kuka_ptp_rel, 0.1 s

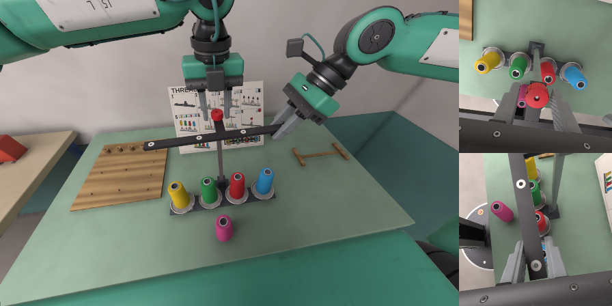R joints 136 63 -110 129 133 -66 -30, 399 -171 1080, 0 52 -85, 100 1 1, 24. L joints 118 15 -86 101 -62 96 -91, 453 -34 1108, 1 0 -100, 2 -100 0, 40. Torso joints 529. Base. Camera 133 -14 1319, 66 -11 -74, -16 -99 0

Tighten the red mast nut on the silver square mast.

L: PTP_REL {A1 1.37, A2 0.16, A3 -1.35, A4 0.37, A5 0.65, A6 -1.20, A7 10.99}
